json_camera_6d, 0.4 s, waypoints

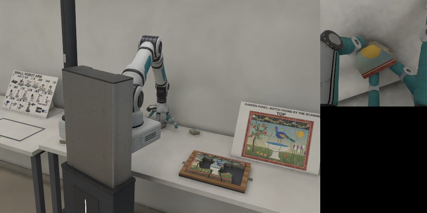R 2 113 1856, -5 94 33, 27 -30 91, 52, tips 0 -33 147, 104 -33 137, 20 28 146, -19 28 147, -110 -35 131. Base. Camera 746, 5 -94 -33
{"arm": {"position": [0.002, 0.113, 1.856], "rotation": [-0.961, -0.134, 0.243, 0.273, -0.305, 0.912], "gripper": 0.052, "thumb": [0.000, -0.033, 0.147], "index": [0.104, -0.033, 0.137], "middle": [0.020, 0.028, 0.146], "ring": [-0.019, 0.028, 0.147], "little": [-0.110, -0.035, 0.131]}, "base": [0.000, 0.000, 0.000]}

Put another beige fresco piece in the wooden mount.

{"arm": {"position": [0.009, 0.084, 1.838], "rotation": [-0.958, -0.146, 0.248, 0.282, -0.308, 0.908], "gripper": 0.037, "thumb": [0.000, -0.024, 0.143], "index": [0.108, -0.035, 0.133], "middle": [0.017, 0.022, 0.144], "ring": [-0.016, 0.020, 0.145], "little": [-0.110, -0.036, 0.131]}, "base": [0.000, 0.000, 0.000]}
